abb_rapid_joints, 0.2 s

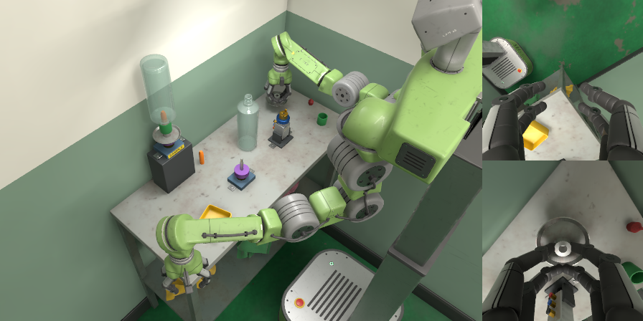R joints 4 22 49 31 135 126 -97, 622 -234 81, 0 0 -100, -67 -75 0, 19, tips 19 -17 146, 18 18 146, -18 6 142, -18 -6 142. L joints 60 -13 84 40 121 146 -63, 298 571 131, 0 0 -100, 56 83 0, 53, tips 18 35 146, 18 -34 146, -18 -34 146, -18 34 146. Torso joints 750. Base. Camera -117 832 1178, 43 -49 -76, -75 -67 1
T_ROB_R: MoveAbsJ [3.9,21.9,48.9,30.7,135.4,126.4,-96.9], vmax, fine, tool0;
T_ROB_R: g_MoveTo 19.3;
T_ROB_R: Set_thumb [18.5,-16.9,146.3];
T_ROB_R: Set_index [18.4,18.4,146.2];
T_ROB_R: Set_middle [-18.4,5.8,142.4];
T_ROB_R: Set_ring [-18.4,-6.5,142.3];
T_ROB_L: MoveAbsJ [60.0,-12.7,84.3,40.4,121.3,146.3,-62.9], vmax, fine, tool0;
T_ROB_L: g_MoveTo 53.0;
T_ROB_L: Set_thumb [18.3,34.6,146.1];
T_ROB_L: Set_index [18.4,-34.4,146.2];
T_ROB_L: Set_middle [-18.4,-34.1,146.4];
T_ROB_L: Set_ring [-18.4,34.5,146.4];
Set_torso [749.6];
Set_base [0.0,0.0,0.0];

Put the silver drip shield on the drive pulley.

T_ROB_R: MoveAbsJ [2.1,23.1,56.8,27.0,128.9,136.1,-101.5], vmax, fine, tool0;
T_ROB_R: g_MoveTo 4.4;
T_ROB_R: Set_thumb [18.5,-3.9,141.3];
T_ROB_R: Set_index [18.4,0.3,139.2];
T_ROB_R: Set_middle [-18.4,0.8,140.4];
T_ROB_R: Set_ring [-18.4,-1.5,140.3];
T_ROB_L: MoveAbsJ [60.0,-12.7,84.2,40.4,121.3,146.2,-62.8], vmax, fine, tool0;
T_ROB_L: g_MoveTo 53.7;
T_ROB_L: Set_thumb [18.4,35.0,146.1];
T_ROB_L: Set_index [18.4,-34.3,146.2];
T_ROB_L: Set_middle [-18.4,-34.5,146.4];
T_ROB_L: Set_ring [-18.4,34.3,146.4];
Set_base [-0.1,-0.1,0.0];
